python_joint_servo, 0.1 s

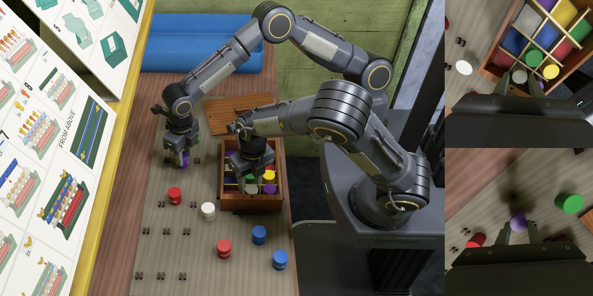R joints -18 63 -1 64 -21 62 58, 589 -37 64, 0 0 -100, -50 -87 0, 35. L joints -10 37 16 113 -40 47 -5, 397 77 89, 0 0 -100, -86 -51 0, 41. Torso joints 509. Base. Camera 453 840 1050, 2 -68 -73, -100 -2 0
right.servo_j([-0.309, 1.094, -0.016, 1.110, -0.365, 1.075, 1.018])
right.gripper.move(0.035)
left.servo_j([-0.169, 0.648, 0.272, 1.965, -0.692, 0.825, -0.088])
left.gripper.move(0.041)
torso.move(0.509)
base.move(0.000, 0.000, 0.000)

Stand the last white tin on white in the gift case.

right.servo_j([-0.330, 0.998, -0.013, 1.192, -0.367, 1.088, 1.061])
right.gripper.move(0.001)
left.servo_j([-0.143, 0.645, 0.246, 1.890, -0.647, 0.865, -0.051])
